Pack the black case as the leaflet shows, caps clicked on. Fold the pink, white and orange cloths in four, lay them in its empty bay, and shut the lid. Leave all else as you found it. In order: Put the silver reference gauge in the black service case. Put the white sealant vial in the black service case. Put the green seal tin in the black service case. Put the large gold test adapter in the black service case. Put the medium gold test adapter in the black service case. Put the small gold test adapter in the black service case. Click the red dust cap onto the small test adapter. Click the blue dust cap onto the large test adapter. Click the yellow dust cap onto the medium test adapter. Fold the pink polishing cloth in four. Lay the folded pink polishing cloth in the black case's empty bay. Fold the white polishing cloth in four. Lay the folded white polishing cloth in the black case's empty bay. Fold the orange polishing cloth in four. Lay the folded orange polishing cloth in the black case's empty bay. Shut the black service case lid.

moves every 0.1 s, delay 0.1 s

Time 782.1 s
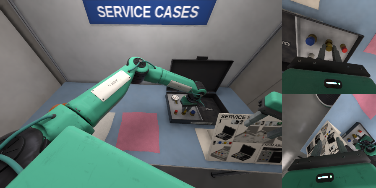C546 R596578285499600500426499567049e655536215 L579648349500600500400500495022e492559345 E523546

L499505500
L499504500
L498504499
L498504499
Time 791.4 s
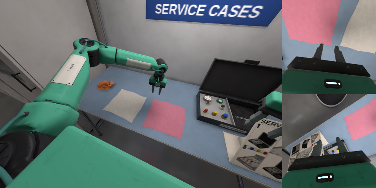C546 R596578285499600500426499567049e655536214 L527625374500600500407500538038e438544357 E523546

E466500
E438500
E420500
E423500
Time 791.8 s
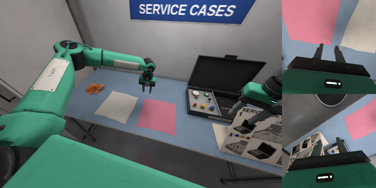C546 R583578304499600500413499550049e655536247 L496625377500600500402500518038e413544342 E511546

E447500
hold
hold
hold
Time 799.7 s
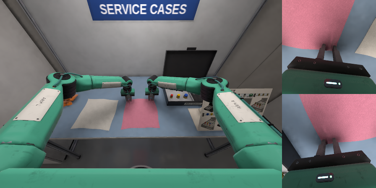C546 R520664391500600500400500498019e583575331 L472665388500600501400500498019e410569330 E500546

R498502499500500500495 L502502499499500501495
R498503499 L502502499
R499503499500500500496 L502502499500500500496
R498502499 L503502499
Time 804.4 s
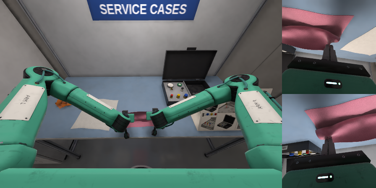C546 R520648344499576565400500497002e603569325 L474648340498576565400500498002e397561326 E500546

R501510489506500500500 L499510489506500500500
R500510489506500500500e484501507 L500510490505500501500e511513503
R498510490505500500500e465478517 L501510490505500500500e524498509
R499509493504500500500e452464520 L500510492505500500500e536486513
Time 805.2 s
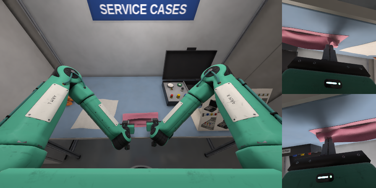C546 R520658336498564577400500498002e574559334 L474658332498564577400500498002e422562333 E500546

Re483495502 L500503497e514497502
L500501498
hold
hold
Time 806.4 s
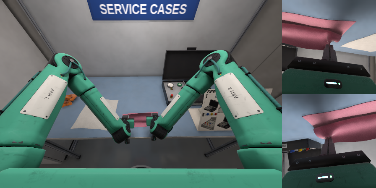C546 R520649346498562578400500498002e576546333 L474649341498562578400500498002e420548332 E500546

R501484522499500500500e530496494 L500483521499500500500e481483495
R501486523497500500500e529497493 L500485523498500500500e473491494
R500488524497500500500e526501493 L499488525497499500500e471499493
R500490524497500500500e523502494 L498490525497499500500e472501493
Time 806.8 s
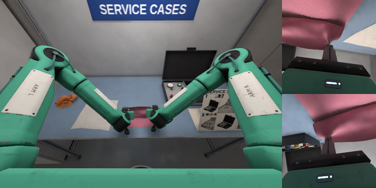C546 R520643355498564576400500498002e585545331 L474643350498564577400500498002e413543330 E500546

R500490525497500500500e515497495 L498490525497500500500e474503493
R500491525497500500500e508493496 L499491524497500500500e477504494
R500492522497500500500e509498497 L498493522497500500500e487499495
R500492519498500500500e511505497 L498493519498500500500e495495497
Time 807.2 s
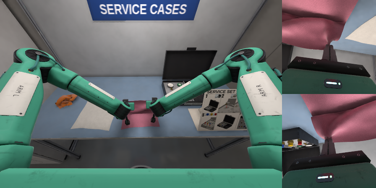C546 R519639366498568573400500497002e592544329 L473639362498568573400500497002e403544327 E500546

R502495513498501500500e508505498 L500494513499500500500
R502497507 L500497507499500500500
L499498503
R500499500
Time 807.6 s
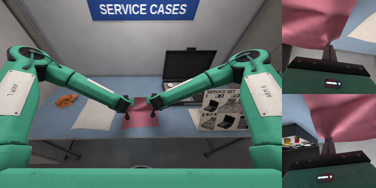C546 R519638371498570572400499498002e595545328 L473638367499570572400500498002e401542326 E500546

hold
hold
hold
R501501498 L499501497
R501502495501500499500 L499502495501499500500
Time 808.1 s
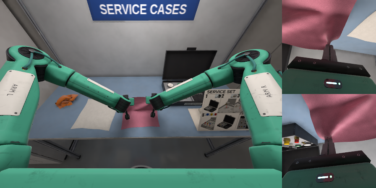C546 R519638371498570572400499498002e596545328 L473638367499570572400500498002e401542326 E500546

R501504491502500499500 L499504491502499500500
R501506488503500500500 L500507488503499500500
R501508486504500500500 L500509486503500501500
R501510484504500500500 L500509484504500501500
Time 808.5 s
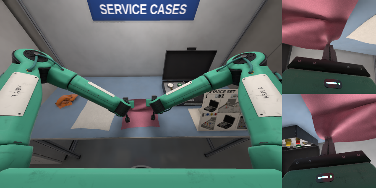C546 R520640367498567575400500497002e595548328 L473641363498567574400500498002e402545327 E500546

R501510483504501500500 L500509483504499500500
R501510483504501500500 L500510483504499500500
R501510484504500499500 L500510483504500500500
R501510483504500499500e493513503 L499510483504500500500
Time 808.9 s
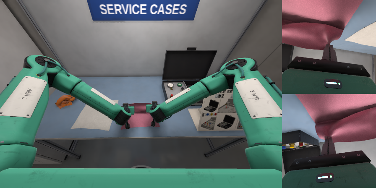C546 R520645360498562578400500497002e594554329 L474645356498563578400500498002e404552329 E500546

R500510483504500500500e482502506 L500510482504499500500e510514504
R500509483504500500500e465487509 L500509483504499500500e524504507
R500508483e456480510 L500509483504500501500e534492508
R501509483502501500500e458485507 L500509483503500501500e536491509
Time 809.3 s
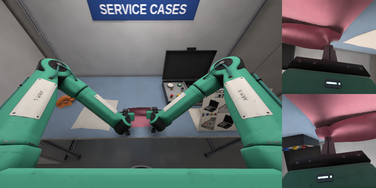C546 R520649354497558581400500497002e586553332 L474649350498558581400500497002e409555330 E500546

R501509483502501500500e463493505 L500509483502499500500e533497506
R500507483502501499500e475503503 L500508483502499500500e529501505
R500506486e487509502 L501507484e521505502
R500503491501501499500 L502506487501499501500
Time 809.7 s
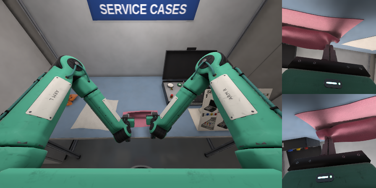C546 R520653347499556583400501498002e569551334 L474653342498555583400500497002e426554334 E500546

R500500497 L501503492
hold
hold
hold
hold
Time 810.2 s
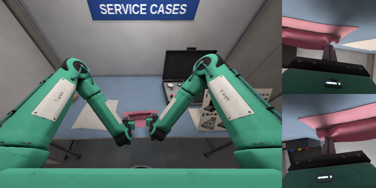C546 R520653346499555583400501498002e569551334 L474654340496555584400499496002e427556334 E500546

R502499496498500501514 L498499496498501499515
R503499493496499502528 L497499493496502499528
R504499490495499501500 L496499490495502499500
R505498487494500500500 L495499487494501499500
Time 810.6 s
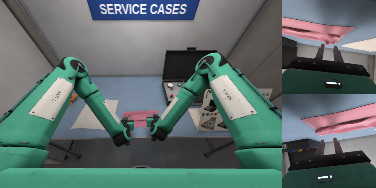C546 R521653344498559581400500498030e571550334 L473654338499558581400500498030e426554334 E500546

R505496486493500500500e517497497 L494496485493500500500
R505493484493500500500e527501496 L495493484493500500500
R504489482493500500500e530502495 L498489483493500500500
R502485482491500500500e529499493 L499485482491500500500e480488495
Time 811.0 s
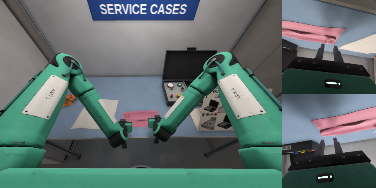C546 R523651338498567574400500498030e578549333 L471652332499566575400501499030e422551333 E500546

R501482485489500499500e531494492 L500481484489500500500e467489492
R500479487488500499500e531488490 L499479487488500500500e464488490
R499476490486500500500e525477489 L499477490486500500500e462483487
R500475493485500500500 L500475492485500500500e462482485
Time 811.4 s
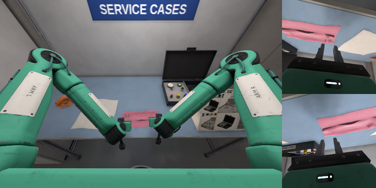C546 R523641332498580560400500498030e594543328 L471643325499580560400500499030e406543328 E500546

R500475496485500500500 L500475496485500500500e465482484
R500477497486500500500 L500478498486500500500e473480485
R500482498488500500500 L500482499488500499500e483480487
R500487499490500500500 L500487498491500499500
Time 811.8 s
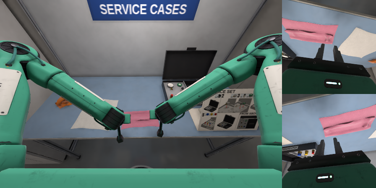C546 R523632330499591542400500497030e600530323 L471633325500591542400500499030e395535322 E500546

R500493500 L500493499495500500500
R500498499498500500500
L500499499
hold
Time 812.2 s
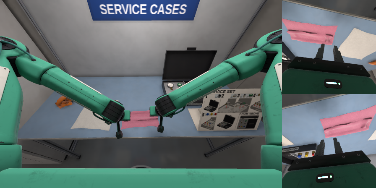C546 R523630331499593537400499497030e601528322 L471631324500593538400501499030e393532321 E500546

L500499499500500500500
R500500502499500500500 L501501502498500500500
R499503506497500500500 L503503507497500500500
R498506513493501499500 L505505515494500500500
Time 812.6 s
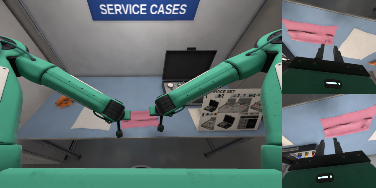C546 R523631332498594535400499498030e601528322 L472632326500594535400501499030e393533321 E500546

R498509520490500499503 L507507522490500500503
R496511525488500500500 L509509528487500500500
R496512528486500500500 L510511532486500500500
R496513528486500500500 L511511533486500500500
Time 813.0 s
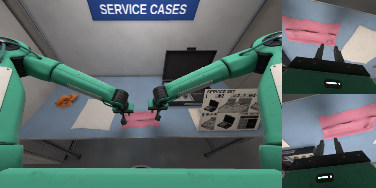C546 R522636343500599517400500498033e599531324 L475636338500598517400500498033e396534323 E500546

R496514527487500500503 L510513531486499500503
R496519524489500500500 L509518527489499500500
R495524521493500500500 L508524524493500499500
R495527516e483522510 L506527518e515522509
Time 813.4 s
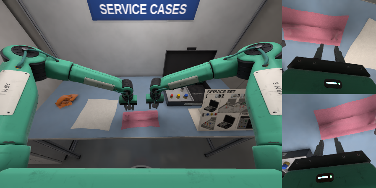C546 R519644354500600500400500498036e595541327 L479645351500600500400500498036e401544327 E500546

R496526511 L504526512500500500500
R497519506 L503519507
R498511503 L502510504
R499504501 L501504501
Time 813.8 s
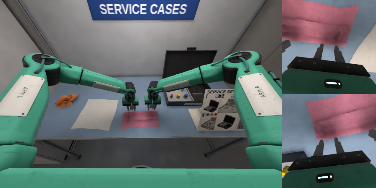C546 R518654358500600500400500498036e591547329 L481654355500600500400500498036e406549329 E500546

R500500500500500500500
hold
hold
R499501499 L499500499
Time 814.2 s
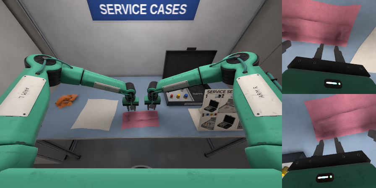C546 R518654358500600500400500498036e591548330 L481654355500600500400500498036e406550329 E500546

R499503499 L498502499
R499506499 L497506499
R499508499 L496508499
R499510499 L495510498
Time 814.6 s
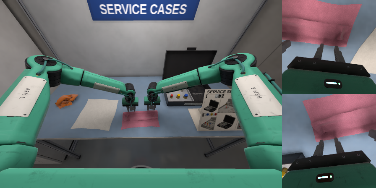C546 R517656358500600500400500498036e590549330 L480656355500600500400500498036e405551329 E500546

R499511499 L494511498
R499511499 L496511499
R500510499 L498509499
R500507499 L500507499
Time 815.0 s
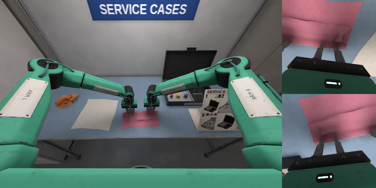C546 R517662358500600500400500498036e588553331 L478662355500600500400500498036e405554329 E500546

R500503499 L500504499
R500501499 L500501499
hold
hold
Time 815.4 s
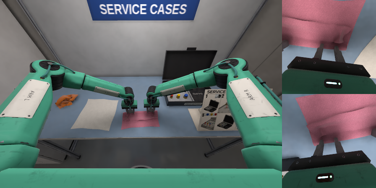C546 R517663358500600500400500498036e588554331 L478663355500600500400500497036e405555329 E500546

hold
R500500499 L500500499
R500501499 L500501499
R500502499 L500502499
R500502499 L500502499
R500502499 L500502499
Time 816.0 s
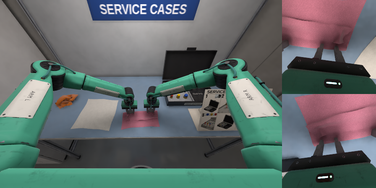C546 R517664358500600500400500498036e588555331 L478664355500600500400500498036e405556329 E500546

R500502499 L501502499
R500502499
R501503498 L500501499
R500503498500500500494 L500502499500500500494
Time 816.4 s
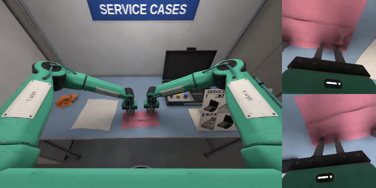C546 R517665359500600500400500498036e588555331 L478665355500600500400500498036e406557329 E500546

L500503499
L500503499
L500503499
R500502499500499499496 L500503499500500500496
L500502499
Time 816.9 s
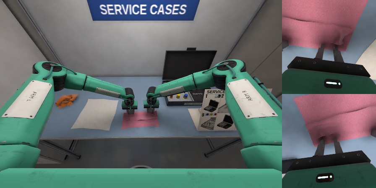C546 R517665359500600500400500498030e588555332 L478665356500600500400500498031e406557330 E500546

L500502499
hold
R501503499500500500495 L500502499500500500495
R500502499
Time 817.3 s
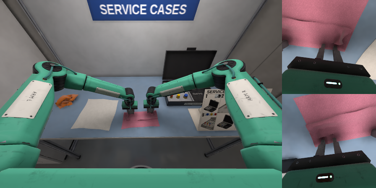C546 R516665359500600500400500497022e587555332 L479665356500600500400500498022e406557330 E500546

hold
hold
R501502499500500500496 L501502499500500500495
R500502499
hold
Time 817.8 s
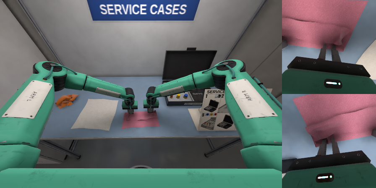C546 R516665359499600500400499497018e587556332 L479665356500600500400500498018e406557330 E500546

hold
R500503499500501499494 L501502499500500500495
hold
R501502499
hold
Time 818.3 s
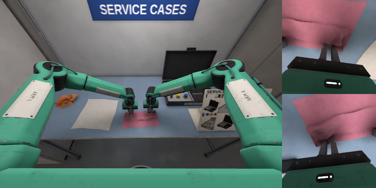C546 R516665359500600500400500498012e587556332 L479665356500600500400500498014e406557330 E500546

R501502499500500500497 L500502499500500500495
R500502499
L501502498
hold
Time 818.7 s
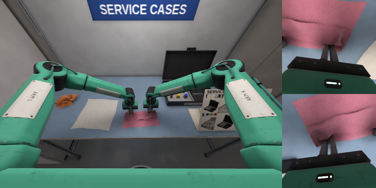C546 R516665359500600500400500498010e587556332 L479665356500600500400500498008e406557330 E500546

R500503499500500500497 L500502499500500500497
L500503499
R501502498500500500503 L500503499500500500507
L500502499
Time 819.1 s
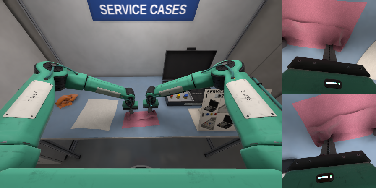C546 R516665359500600500400500498006e587556332 L480665356500600500400500498000e407557330 E500546

R500502499500500500497
R500503499
R501502499500500499505
hold
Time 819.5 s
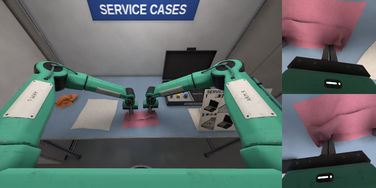C546 R515665359500600500400500498003e587556332 L480665356500600500400500498004e407557330 E500546

R500503499500500500495 L500502499500500500495
hold
R500502499
hold
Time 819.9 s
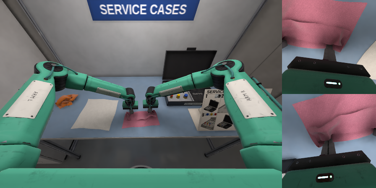C546 R515665359500600500400500498002e586556332 L480665356500600500400500498000e407557330 E500546

L500503499
hold
L500502498
R501503499
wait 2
L499502499500500500514
L498502499500500500518
hold
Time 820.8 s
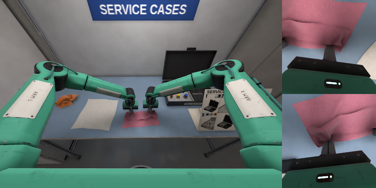C546 R515665359500600500400500498002e586556332 L480665356500600500400500498001e407557330 E500546

L498502499500500500509
L497502499
L497502499500500500510
L497502499
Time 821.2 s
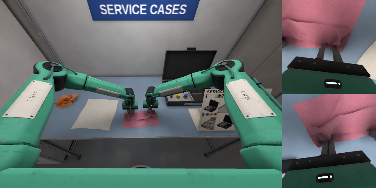C546 R515665359500600500400500498002e586556332 L479665356500600500400500498035e406557330 E500546

L497501499
L498496499
L499491499500500501529
L501486499
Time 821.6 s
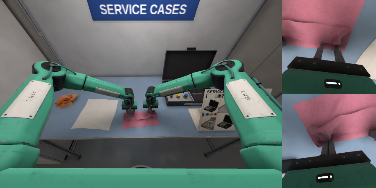C546 R515665359500600500400500498002e586556332 L478664355500600500400500498036e405557329 E500546

L502484499500500500500
L502487499
L501492500
L501495500
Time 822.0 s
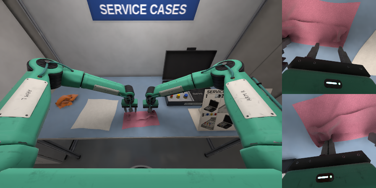C546 R515665359500600500400500498002e586556332 L479658355500600500400500498065e405553329 E500546

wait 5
L500500500
hold
L500500499
hold
